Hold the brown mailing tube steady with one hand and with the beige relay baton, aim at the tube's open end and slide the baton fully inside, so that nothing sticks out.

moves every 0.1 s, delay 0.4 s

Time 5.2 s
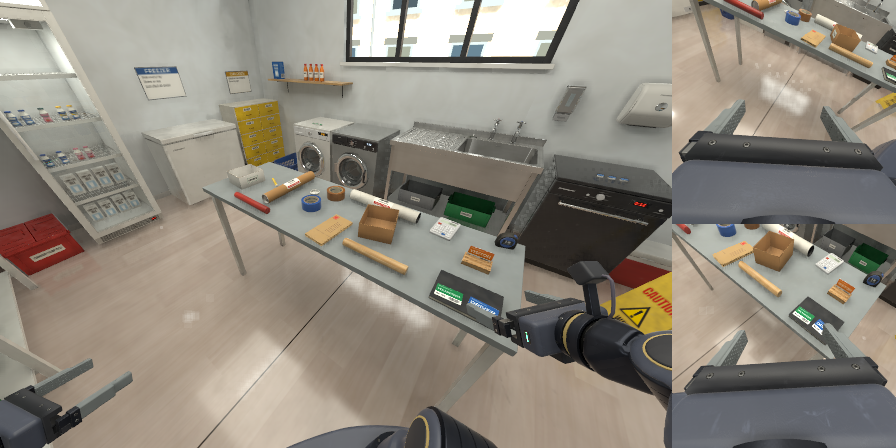C536 R578595317494562579598489516110e535558208 L387624299531544584595484474110e418540231

hold
R501500500 B502501498
B506504494
R500500501 L500500501 B512509487
B519514480
B525519473
B531523467
B537527460
B542529455
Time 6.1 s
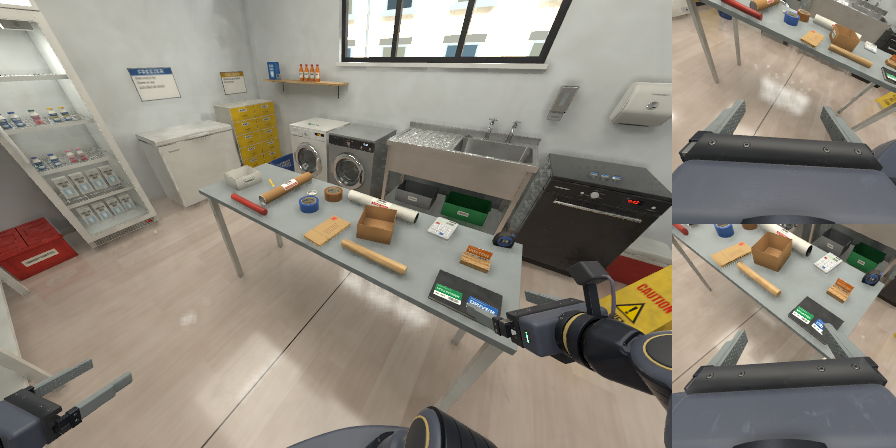C536 R578595317494561579598489516110e536558208 L387624299531544584595484474110e419540230

B547532450
B552536445
B555538443
B557539440
B561541436
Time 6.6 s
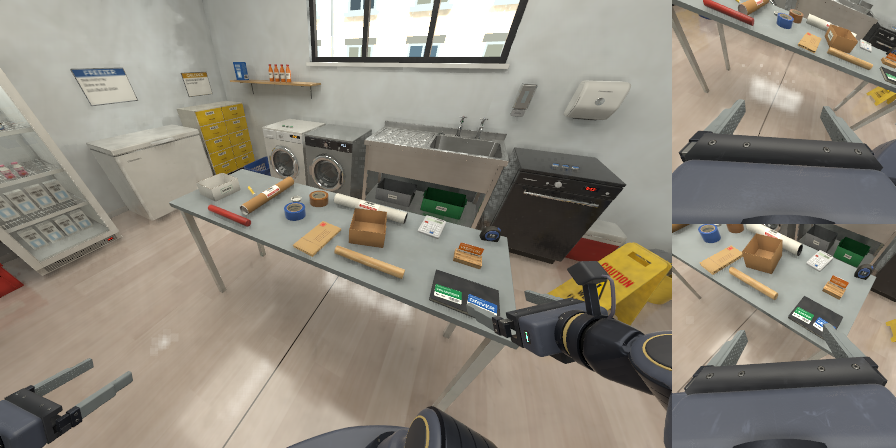C536 R578595317494561579598489516110e534558209 L387624299531544584595484474110e417540231

B562542435
B563543434
B562542435
B562542435
B562542435
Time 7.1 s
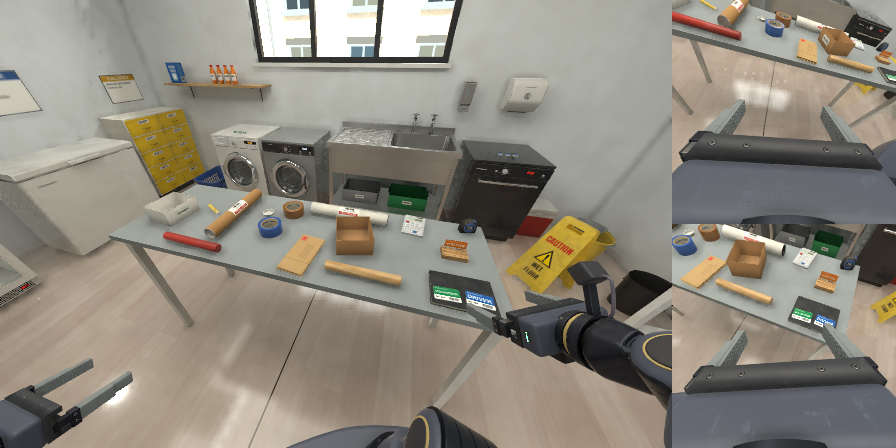C536 R578595317494561579598489516110e535558208 L387624299531544584595484474110e418540231

B558540438
B557539440
B553536444
B549534448
B544531453
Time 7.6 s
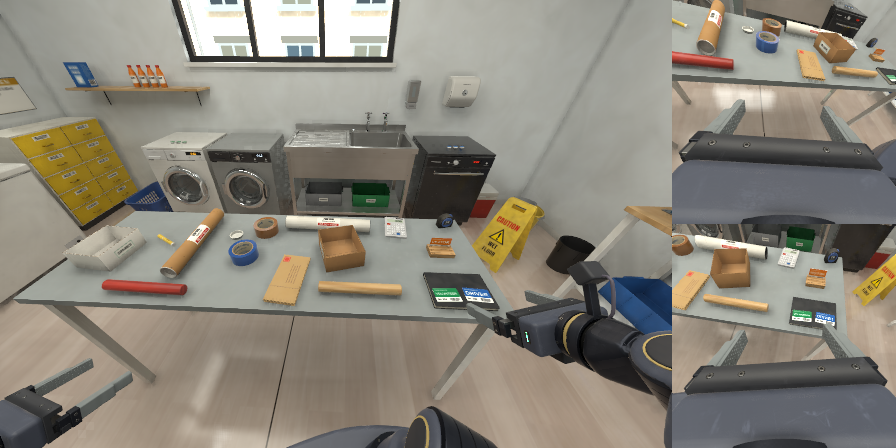C536 R578595317495562579598489516110e539558207 L387624299531544584595484474110e421540227

B538527460
B534524464
B527520471
B521516477
B515511484
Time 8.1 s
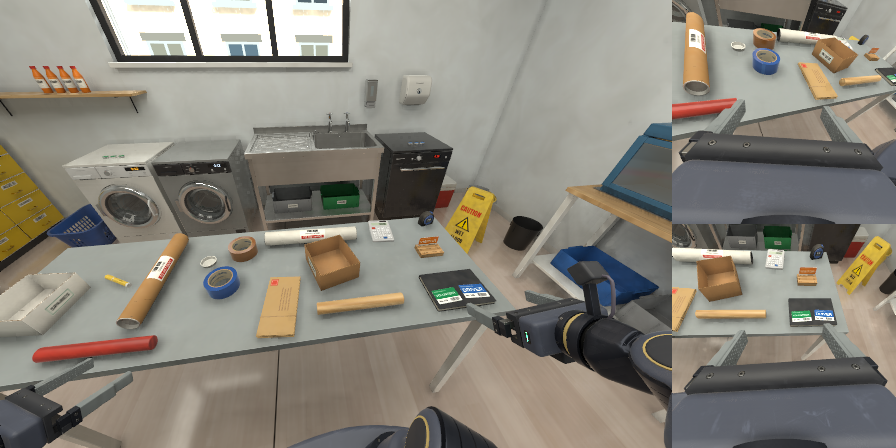C536 R578595317495562579598489516110e535558208 L387624299531544584595484474110e418540231

B509506491
hold
hold
hold
hold
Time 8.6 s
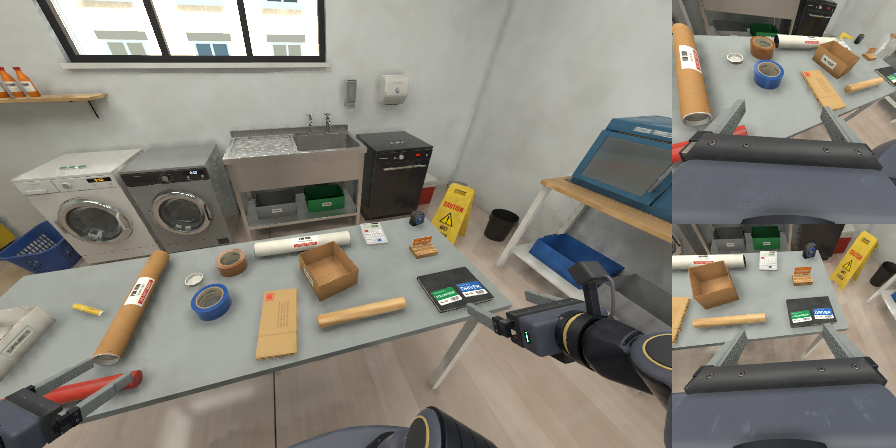C536 R578595316495562579598489516110e535558208 L388624299531544584595484474110e418540230

hold
R494505506500494500463 L494501510499498501487
R488511512500487500500 L487503522498496503500
R481517519500480500500 L479505534497494505500
R477521522501476500500 L475507542496492506500
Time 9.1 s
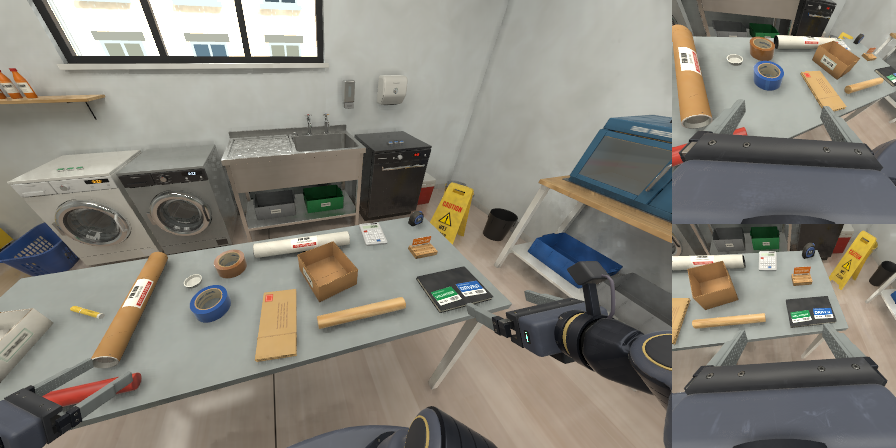C536 R578595317495562579598489516110e535558208 L387624299531544584595484474110e418540231

R474523524501473500500 L471507546496491507500
R474524523501473499500 L471507546496491508500
R474523523501473499500 L470507546496491508500
R474523522501473499500 L470507546496491507500
R475524522501473500500e543490553 L470507546496491507500
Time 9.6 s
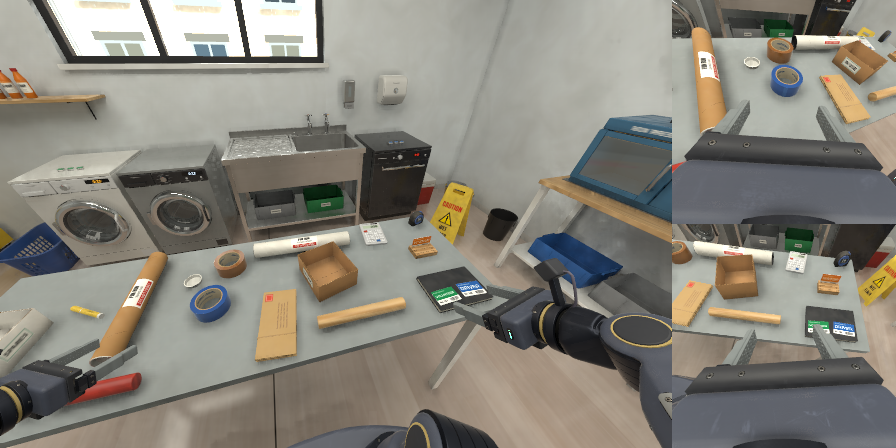C536 R567605327464561571584488552073e556555213 L375627318517551584599491486097e411542235

R476523521501474500500e533488559 L471507545496491507500
R477523520500474500500e518485568 L471507544497491507500
R477523519500474499500e499479579 L471508544497491507500
R480521516501477499500e477478580 L474508539497492507500
R483517513501480499500e453479583 L477506533497492506500
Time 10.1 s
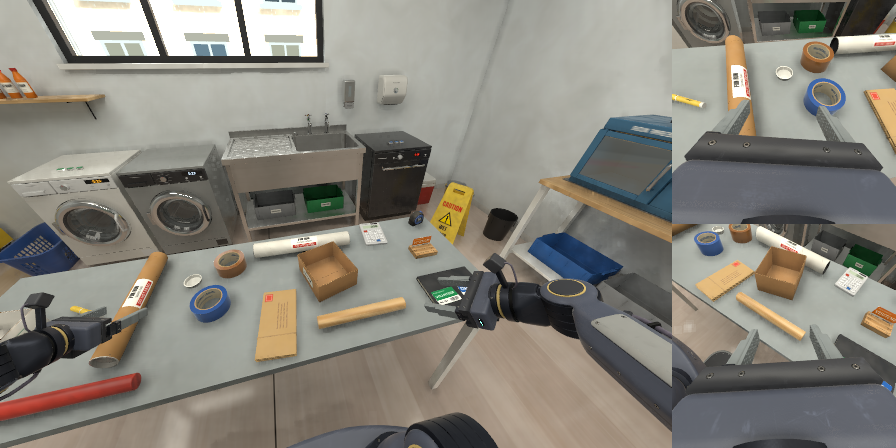C536 R555616337438560551555487583073e579550236 L362631339500558582600502499097e402547246

R485516513501481499500e440487586 L478507530497493505500
R483518516502477499500e439501590 L476508536497493506500
R482525517501476500500e456516584 L473511539497492507500
R483524515501477500500 L477511537497492506500
R486520511500480500500 L480509530497493506500
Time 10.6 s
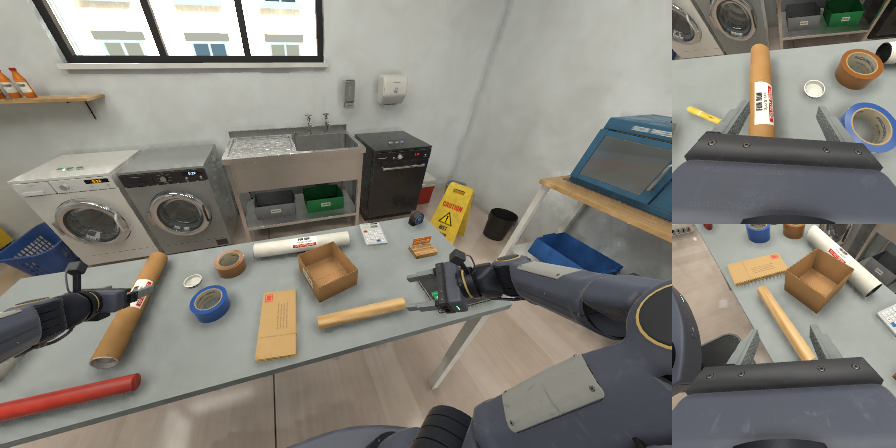C536 R545625345424561522517485597073e565539278 L349635359483561577598512512097e396554261

R491515507500485501500 L485506521498495505500
R493510505500490501500 L490504515499497503500
R497505502501495500500 L494502507
R499501500 L498500501500499501500
hold
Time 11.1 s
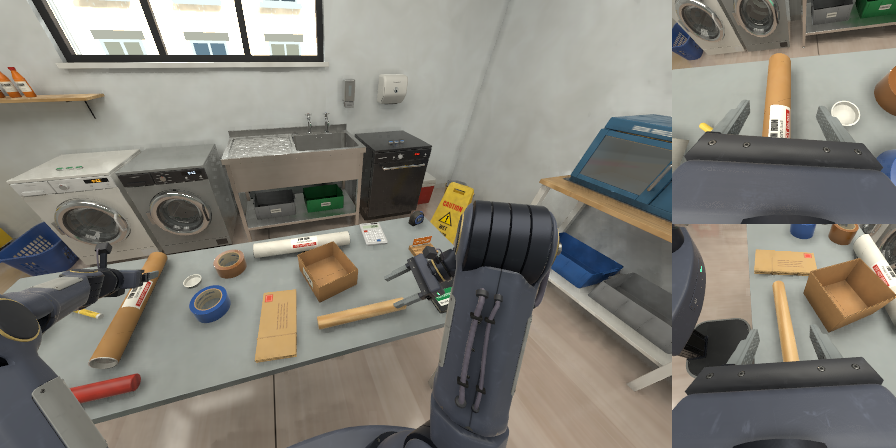C536 R537636352421561494481485597073e550548308 L338640375468563571595523523097e400563282

R501499499500500500500
hold
hold
R500500499
hold
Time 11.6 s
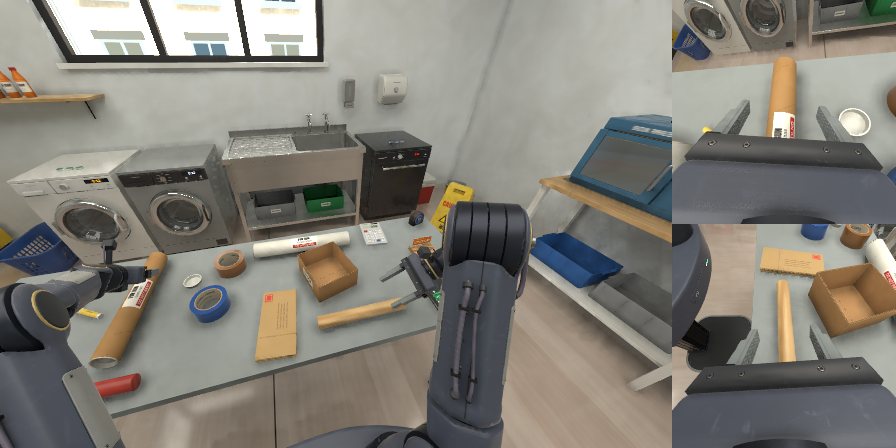C536 R536638353421561490476484596073e549550311 L336641377466563570594524524097e401565285

hold
R500499498 L501498498
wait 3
R499510501500500499488 L498508500498499499488
R498521502501501497500 L495517501497499499500
R496533503501501495500 L492527503495499499500
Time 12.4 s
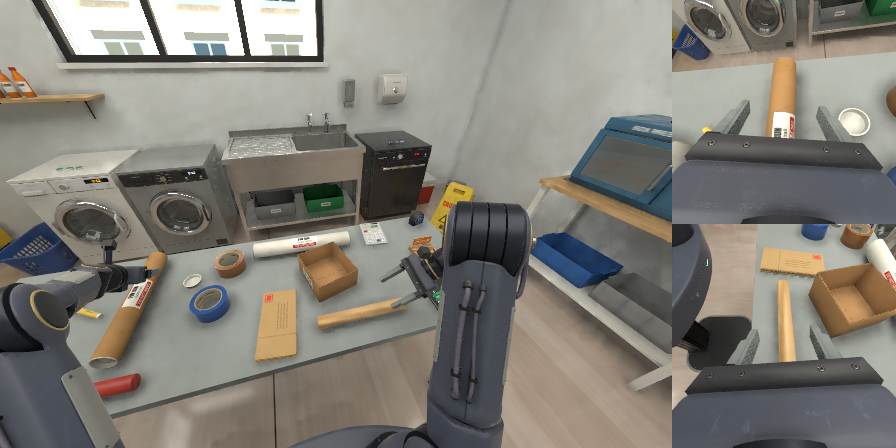C536 R536638353421561490476484596073e550549311 L336641377466563570594524524097e401564285

R494538503501501494500 L490531502494498498500
R493539503501501495500e488517522 L491530502493498498500
R494534503e489518521 L492527502494499499500
R495528502 L493522501496499499500
R496520501 L495517500497499499500
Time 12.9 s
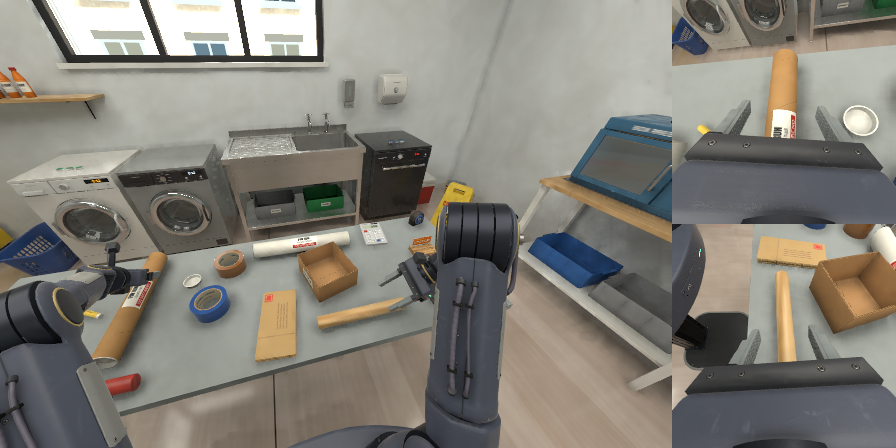C536 R535647354424564491476485596061e547554317 L334649378466567566594524524085e401571292

R497512500 L497509500
R498507500 L499505500498499500500
R499503500 L500502499
L501501500500500500500
hold
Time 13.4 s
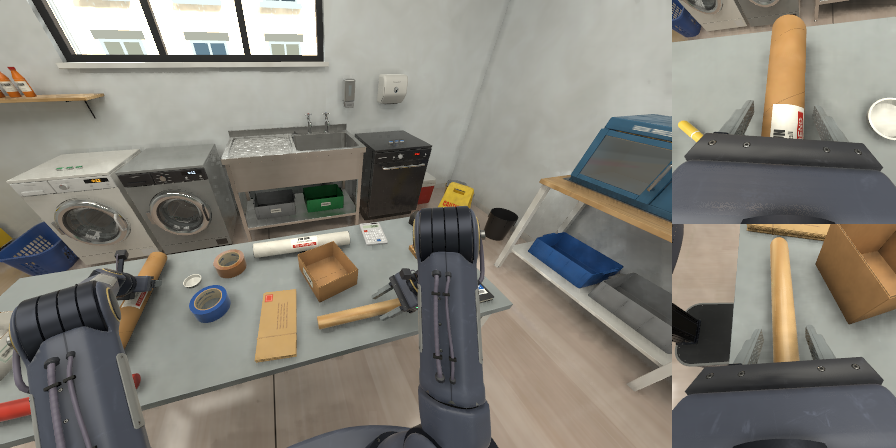C536 R532662356426567493477485596061e544561324 L330661379466573559594524524085e401580298

R500499499500500499460 L500498499500500500460
R501499499500500499460 L500498499500500500460
R501500499500500500460 L501499499500500500460
hold
R500500499500500500460 L501499499500500500460
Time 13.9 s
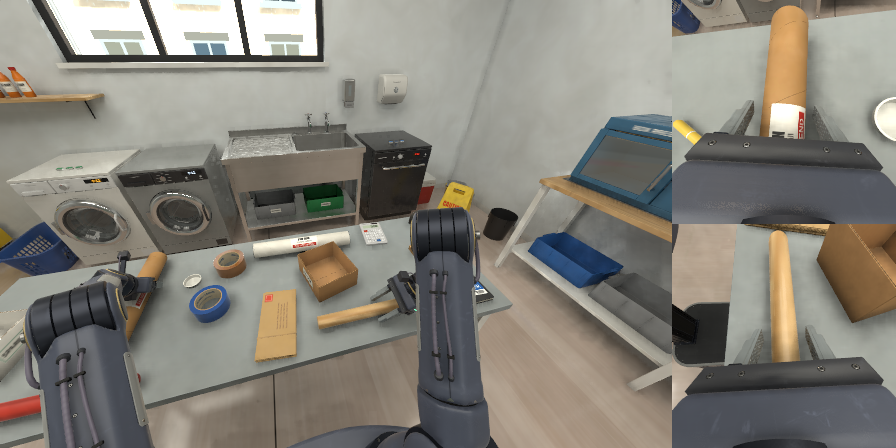C536 R531664356426567493477485596061e544561325 L330662379466574558594524524085e401581299

R500499499500500500462 L500499499500500500460
L500499499500500500490
L500499499500500500490
L500499499500500500490
hold
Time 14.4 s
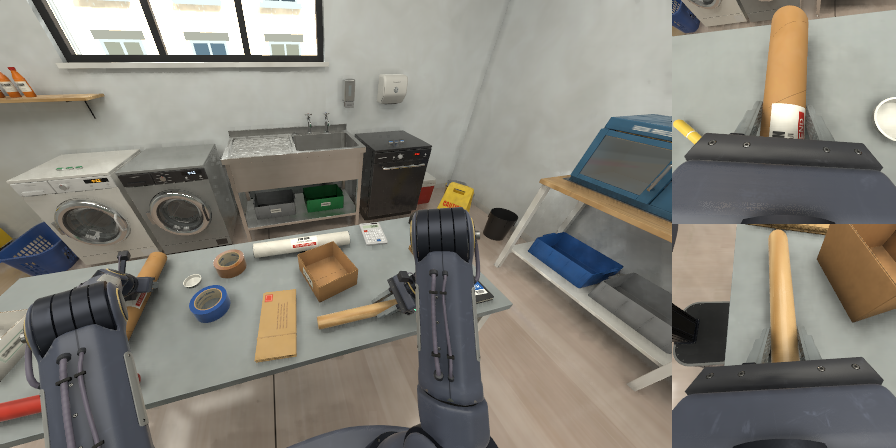C536 R531664356426567493477485596037e544561325 L330662379466574558594524524059e401581299

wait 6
R501498499
hold
hold
hold
R500491499 L501488498
R500481499 L501476498
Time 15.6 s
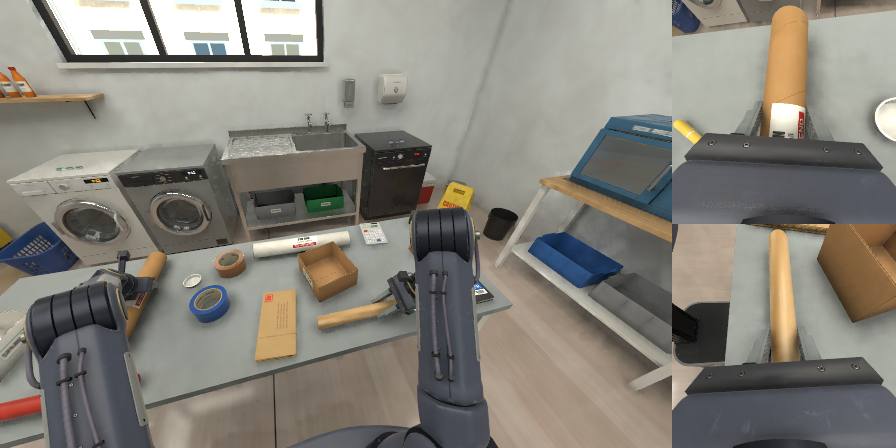C536 R531664356427568493477485596037e544561325 L330662379466574558594524524059e401581299

R500470499 L502461498
R500463499 L504454495500502500500
R496458500500499500500e498479476 L512449488500508501500
R491457499e496481475 L520453478501514502500
R482459499499497500500 L529464469501519502500
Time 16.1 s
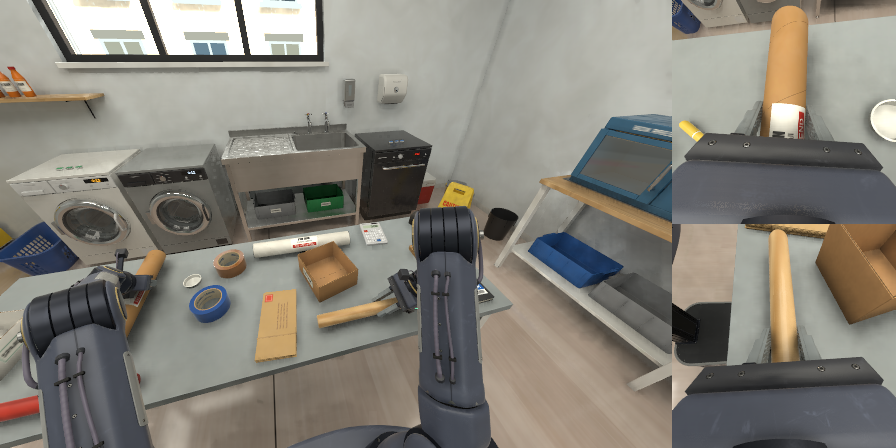C536 R531659356427568493476485596037e544557320 L330656379466574558594524524059e403577298

R474463499498496500500 L536478462501522503500
R465473500497495500500 L539490459501524503500
R460482500497495500500 L538496460501525503500
R456490501497494500500 L537499461501525503500
R455495501497494499500 L537500462501525503500
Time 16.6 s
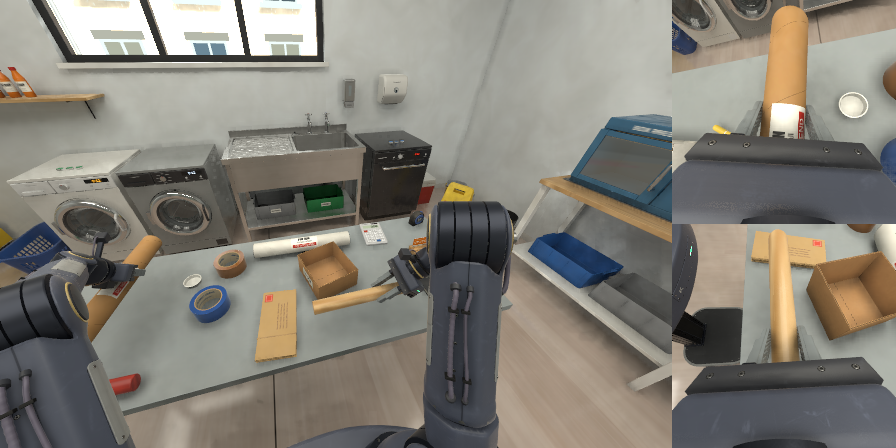C536 R525637356428568489473486595037e543547307 L341634368479572566596527501059e404558280

R455498501497494499500 L537500462501525502500
R455498500497494499500e474507507 L537499460501525502500
R455499500497494500500e473508507 L537499459501525503500
R456499500497494500500e475510508 L538500459501524503500
R456499500497495500500e476511507 L539500457501524503500
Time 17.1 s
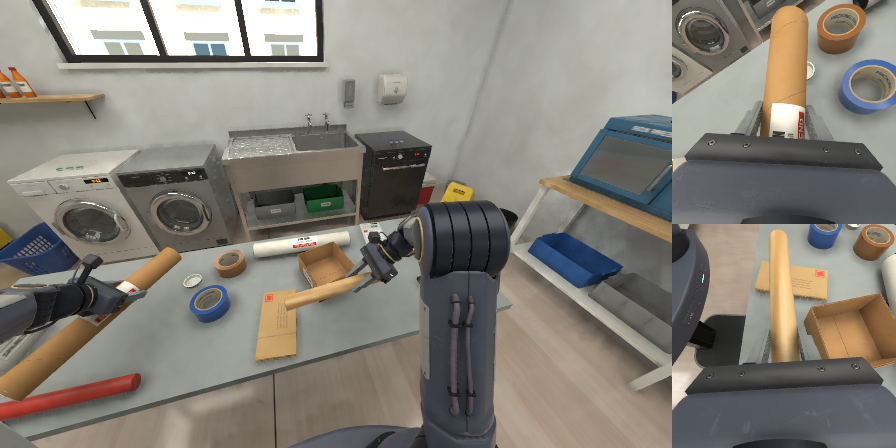C536 R505632357431569479464492593037e534547306 L358633350502570571588533465059e402550258

R457499500497495499500 L541500455501524503500
R461499500498496500500 L537500458500521503500
R467499501499497500500 L532500464500517502500
R476499501499498500500 L525500472500512501500
R483499500 L518500480500508500500
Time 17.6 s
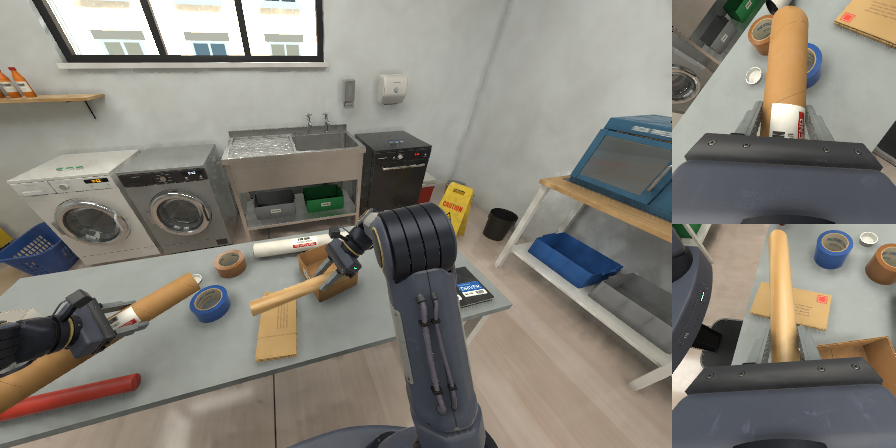C536 R482632357435569468454498589037e521552309 L377633329528569567564538433059e406545245

R491498499 L511500488
R497499499500500501500
hold
R502499500
L501499499500500501500
